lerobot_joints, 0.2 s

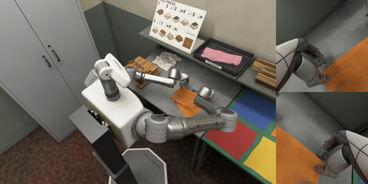R joints 61 41 -93 86 29 -47 85, 710 -150 805, -4 0 -100, 100 9 -4, 23, tips 15 31 134, 25 71 135, 7 70 135, -11 43 71. L joints 46 25 -64 83 20 -65 65, 709 61 823, -2 0 -100, -100 9 2, 28, tips 15 -29 134, 25 -73 135, 7 -74 135, -10 -44 71. Torso joints 793. Base. Camera -182 -551 2050, 37 53 -76, 71 -69 -14
{"right_j1.pos": 60.9, "right_j2.pos": 41.0, "right_j3.pos": -93.0, "right_j4.pos": 86.4, "right_j5.pos": 29.4, "right_j6.pos": -47.2, "right_j7.pos": 85.0, "right_grip.pos": 22, "right_thumb_x.pos": 15.3, "right_thumb_y.pos": 31.0, "right_thumb_z.pos": 134.3, "right_index_x.pos": 25.4, "right_index_y.pos": 70.5, "right_index_z.pos": 135.4, "right_middle_x.pos": 6.8, "right_middle_y.pos": 70.0, "right_middle_z.pos": 135.2, "right_ring_x.pos": -10.6, "right_ring_y.pos": 42.9, "right_ring_z.pos": 70.9, "left_j1.pos": 46.4, "left_j2.pos": 25.1, "left_j3.pos": -63.7, "left_j4.pos": 83.0, "left_j5.pos": 19.9, "left_j6.pos": -65.4, "left_j7.pos": 65.3, "left_grip.pos": 27, "left_thumb_x.pos": 15.0, "left_thumb_y.pos": -28.8, "left_thumb_z.pos": 134.1, "left_index_x.pos": 25.2, "left_index_y.pos": -72.7, "left_index_z.pos": 135.2, "left_middle_x.pos": 6.9, "left_middle_y.pos": -74.0, "left_middle_z.pos": 135.2, "left_ring_x.pos": -10.5, "left_ring_y.pos": -43.8, "left_ring_z.pos": 71.4, "t1.pos": 793.3, "forward.pos": 0.0, "left.pos": 0.0, "turn_left.pos": 0.0}

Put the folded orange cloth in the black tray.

{"right_j1.pos": 60.9, "right_j2.pos": 40.9, "right_j3.pos": -93.0, "right_j4.pos": 86.0, "right_j5.pos": 29.5, "right_j6.pos": -47.0, "right_j7.pos": 84.8, "right_grip.pos": 22, "right_thumb_x.pos": 15.4, "right_thumb_y.pos": 31.0, "right_thumb_z.pos": 134.7, "right_index_x.pos": 25.4, "right_index_y.pos": 69.9, "right_index_z.pos": 135.2, "right_middle_x.pos": 6.7, "right_middle_y.pos": 69.5, "right_middle_z.pos": 135.1, "right_ring_x.pos": -10.6, "right_ring_y.pos": 42.9, "right_ring_z.pos": 71.0, "left_j1.pos": 46.9, "left_j2.pos": 24.1, "left_j3.pos": -63.8, "left_j4.pos": 80.2, "left_j5.pos": 20.7, "left_j6.pos": -63.9, "left_j7.pos": 64.5, "left_grip.pos": 23, "left_thumb_x.pos": 15.1, "left_thumb_y.pos": -31.2, "left_thumb_z.pos": 133.9, "left_index_x.pos": 25.2, "left_index_y.pos": -71.2, "left_index_z.pos": 134.7, "left_middle_x.pos": 6.9, "left_middle_y.pos": -71.5, "left_middle_z.pos": 134.3, "left_ring_x.pos": -10.5, "left_ring_y.pos": -42.8, "left_ring_z.pos": 71.4, "t1.pos": 793.3, "forward.pos": -0.1, "left.pos": 0.2, "turn_left.pos": 0.0}
